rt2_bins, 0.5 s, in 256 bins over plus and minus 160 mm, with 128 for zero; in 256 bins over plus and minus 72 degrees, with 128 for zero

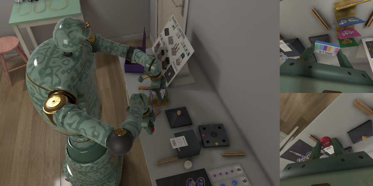R 436 -137 937, 26 -5 -97, 17 98 0, 36. L 491 99 950, 26 -6 -96, 18 98 -1, 72. Base. Camera 463 -854 1986, -7 68 -73, 100 6 -4

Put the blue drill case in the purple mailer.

0 128 128 128 128 128 128 180 128 128 128 129 128 127 103 64 199 134
